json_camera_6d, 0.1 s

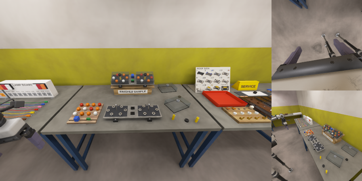R -398 203 309, 0 85 53, 96 -15 25, 110. Base. Camera 582, 0 -85 -53
{"arm": {"position": [-0.398, 0.203, 0.309], "rotation": [-0.291, -0.509, 0.810, 0.957, -0.154, 0.246], "gripper": 0.110}, "base": [0.000, 0.000, 0.000]}

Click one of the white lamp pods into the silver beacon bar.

{"arm": {"position": [-0.399, 0.204, 0.310], "rotation": [-0.290, -0.508, 0.811, 0.957, -0.155, 0.245], "gripper": 0.110}, "base": [0.017, 0.016, -0.023]}
